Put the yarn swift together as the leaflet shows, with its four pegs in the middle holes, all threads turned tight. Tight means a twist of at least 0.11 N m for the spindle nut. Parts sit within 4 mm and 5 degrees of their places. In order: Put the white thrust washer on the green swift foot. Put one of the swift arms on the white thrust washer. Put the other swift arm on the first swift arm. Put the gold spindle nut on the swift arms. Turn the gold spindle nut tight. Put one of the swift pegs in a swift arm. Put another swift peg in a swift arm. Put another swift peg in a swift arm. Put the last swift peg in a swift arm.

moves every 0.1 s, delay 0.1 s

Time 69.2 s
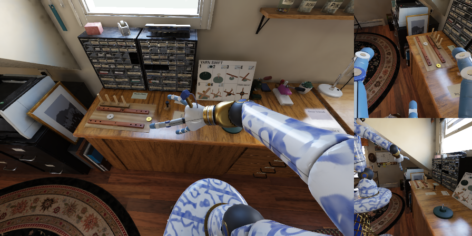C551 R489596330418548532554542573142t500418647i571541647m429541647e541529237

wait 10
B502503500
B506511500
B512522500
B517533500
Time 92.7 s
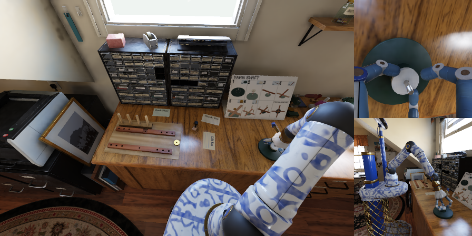C551 R644683346529593522592479468042t500468633i520511630m473517633e587561299

hold
R500500499t500504499m505494497
Rt500501500m501498499
Rt500499501m499500500
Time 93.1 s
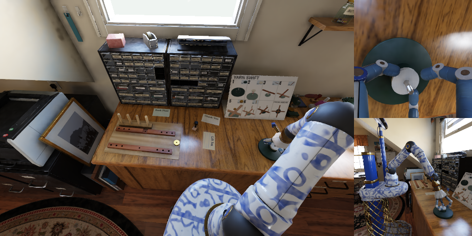C551 R644683346529593522592479468042t500467633i520511630m473517632e587561299

Ri502501500m498501502
Rt500498503m498501503
Rt500497504i503502500m497501504
Rt500494507i508505506m495502507
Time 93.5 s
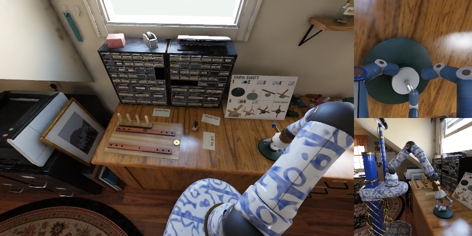C551 R644683346529593522592479468046t500465635i521512630m471518635e587561299

Rt500490510i512507513m493503509
Rt500494508i512507513
Rt500497503
Rt500499501
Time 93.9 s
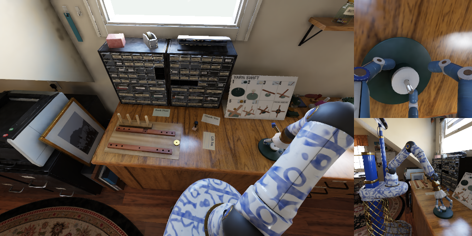C551 R644683346529593522592479468067t500456645i534519642m464522644e587561299

Rt500501499i501501501
hold
hold
hold
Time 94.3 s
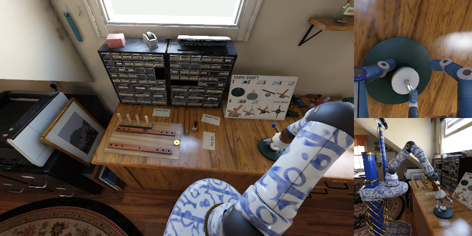C551 R644683346529593522592479468068t500458645i536521644m464522644e587561299

hold
R500495500t500499501i501501502m499500502
R500489500
R500480500m499500501
R500472500
R500467500
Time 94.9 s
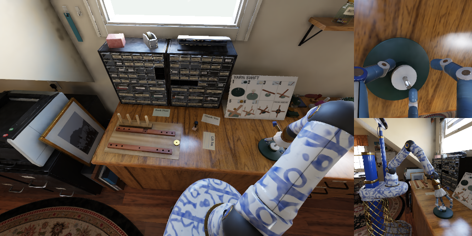C551 R644679346529593522592479468070t500457646i537522646m463522646e585559297

R500469500499497499500
R500480500493479495500
R500492501487459490500
R500499501484449487500
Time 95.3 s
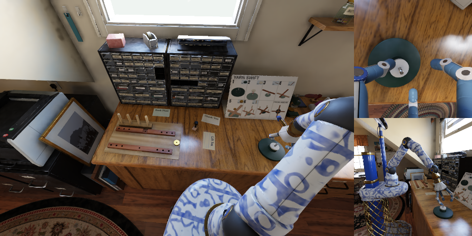C551 R644667346529593522595475480070t500457646i537522646m463522646e582552293

R500500501484447486500
R499500500484448487500
R500500500484448487500
R500500500484447487500
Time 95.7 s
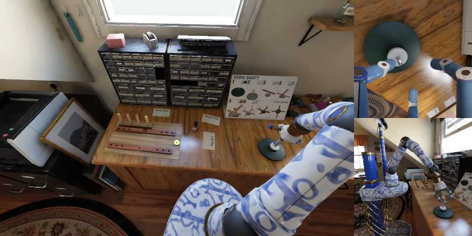C551 R644667346529593522575464556070t500457646i537522646m463522646e586552288

R499500500484447486500
R499500500484448486500
R498500500484451487500
R491497501489465492500
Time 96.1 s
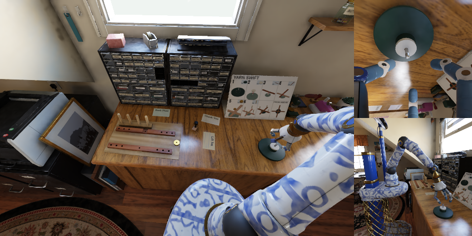C551 R644667346529593522516473595070t500457646i537522646m463522646e590553284

R480495503494480496500
R468493505495486498500
R460492506494485498500e486488500
R456490506493483498500
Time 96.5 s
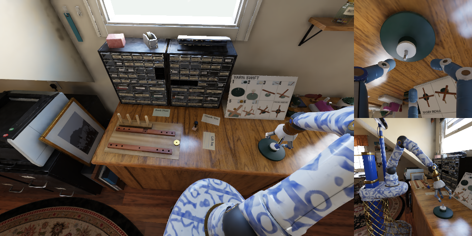C551 R637665347528594521466489594070t500457646i537522646m463522646e588551282

R455490506493482498500
R455491506493482499500
R455491506493482499500
R455492506493482499500
